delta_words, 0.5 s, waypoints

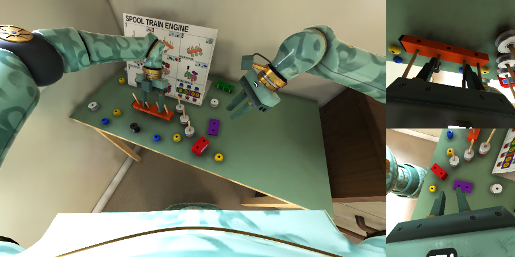R 127 328 256, -50 86 -10, -19 1 98, 27. L -170 419 356, -18 89 -42, 92 0 -39, 66. Base. Camera 487, 0 86 51, 100 0 0

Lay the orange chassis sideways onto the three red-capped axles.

R right 0 L right 12 up 58 tipaway 22 cw 14 tipright 13 close 10 B500500500
